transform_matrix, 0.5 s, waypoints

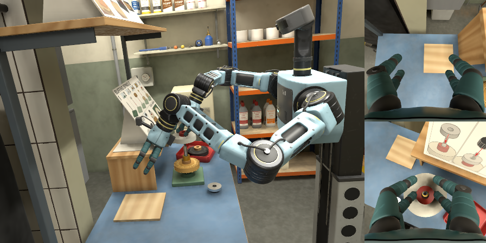R 532 -45 234, 51 21 -83, 39 -92 0, 29, tips 19 -23 131, 19 23 131, -19 25 131, -19 -25 132. L 634 235 232, 57 0 -82, 0 -100 0, 90, tips 19 53 131, 19 -53 131, -19 -53 131, -19 53 132. Base. Camera 426 1066 611, 8 -95 -29, -99 -6 -9
right matrix: 0.766 0.387 0.514 0.532 0.324 -0.922 0.212 -0.045 0.556 0.004 -0.831 0.234; gripper: 0.029; thumb: 0.019 -0.023 0.131; index: 0.019 0.023 0.131; middle: -0.019 0.025 0.131; ring: -0.019 -0.025 0.132
left matrix: 0.819 0.001 0.574 0.634 0.001 -1.000 0.001 0.235 0.574 0.000 -0.819 0.232; gripper: 0.090; thumb: 0.019 0.053 0.131; index: 0.019 -0.053 0.131; middle: -0.019 -0.053 0.131; ring: -0.019 0.053 0.132
base: 0.000 0.000 0.000

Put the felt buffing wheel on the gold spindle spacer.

right matrix: 0.766 0.387 0.513 0.531 0.325 -0.922 0.211 -0.045 0.555 0.005 -0.832 0.212; thumb: 0.019 -0.023 0.130; middle: -0.019 0.009 0.126; ring: -0.019 -0.009 0.127
left middle: -0.019 -0.052 0.131; ring: -0.019 0.052 0.131
base: 0.001 0.000 0.000
